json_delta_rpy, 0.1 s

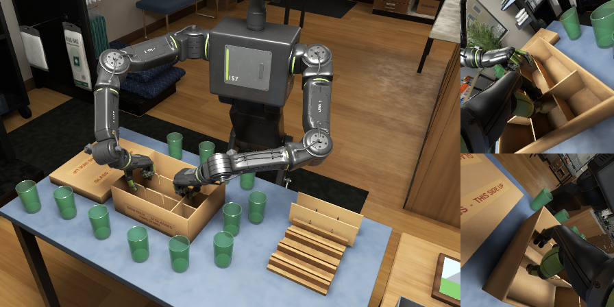R 463 -246 81, -2 14 -99, -98 18 5, 48, tips 15 15 125, 24 79 125, 6 79 125, -10 40 66, -22 39 59. L 474 -73 88, 0 -12 -99, 24 96 -12, 0, tips 15 -39 123, 23 -53 125, 6 -52 125, -10 -43 56, -22 -42 51. Base. Camera 1361 344 981, -77 -24 -60, -32 95 3

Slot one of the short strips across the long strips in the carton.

{"left": {"position": {"x": 0.1, "y": -0.1, "z": -2.9}}}
